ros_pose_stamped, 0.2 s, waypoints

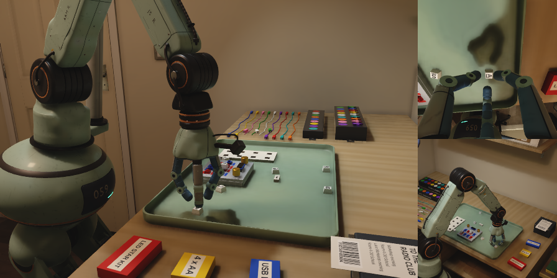R 397 -142 42, 0 1 -100, -61 -80 0, 28, tips 0 -22 147, 19 11 147, -19 11 147. Base. Camera 644 -768 352, -32 91 -27, 95 32 -4
pose: {position: {x: 0.3974, y: -0.1420, z: 0.0421}, orientation: {x: -0.948, y: 0.320, z: 0.002, w: 0.002}}
gripper: {position: 0.0277}
thumb: {thumb_x: 0.0000, thumb_y: -0.0222, thumb_z: 0.1469}
index: {index_x: 0.0186, index_y: 0.0106, index_z: 0.1469}
middle: {middle_x: -0.0191, middle_y: 0.0108, middle_z: 0.1466}
base: {forward: 0.0000, left: 0.0000, turn_left: 0.000}

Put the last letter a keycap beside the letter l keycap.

pose: {position: {x: 0.3981, y: -0.1449, z: 0.0391}, orientation: {x: -0.948, y: 0.319, z: 0.000, w: -0.001}}
gripper: {position: 0.0281}
thumb: {thumb_x: 0.0000, thumb_y: -0.0223, thumb_z: 0.1469}
index: {index_x: 0.0182, index_y: 0.0104, index_z: 0.1463}
middle: {middle_x: -0.0186, middle_y: 0.0107, middle_z: 0.1459}
base: {forward: -0.0001, left: 0.0002, turn_left: 0.000}
